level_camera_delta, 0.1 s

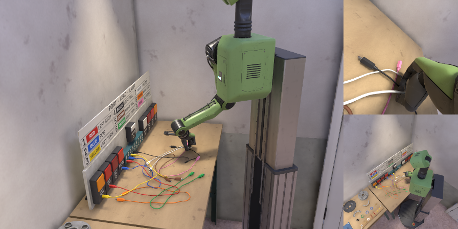R 62 876 1559, 15 99 -2, 40 -4 92, 0, tips 17 39 107, 19 53 108, 7 44 66, -10 42 58. Base. Camera 877, -2 39 92, 100 4 0

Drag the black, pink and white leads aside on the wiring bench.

R500500500500500500509t500489500i499513500m500500505r500499506
